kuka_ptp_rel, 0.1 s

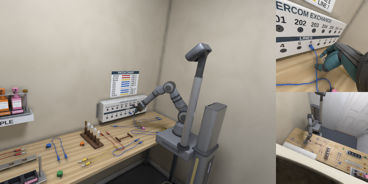R joints -28 29 -7 112 98 -35 -21, 556 88 140, 43 15 -89, 51 -85 11, 16, tips 12 20 104, 13 59 106, 5 37 62. Torso joints 577. Base. Camera -513 1120 777, 69 -68 -26, -67 -73 11

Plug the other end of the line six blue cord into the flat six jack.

PTP_REL {A1 0.45, A2 3.19, A3 1.24, A4 -3.78, A5 -0.25, A6 2.39, A7 -2.41}
GRIP(16.0)
